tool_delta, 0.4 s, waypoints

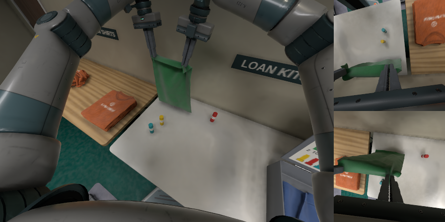R 87 252 524, -13 99 8, 85 15 -50, 5. L -72 250 617, 13 99 -8, -85 16 50, 4. Base. Head 7 49. Camera 692, 0 76 66, 100 0 0

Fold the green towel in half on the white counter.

R500494453499500501495 L499495453499500500496 B500500500 E500500
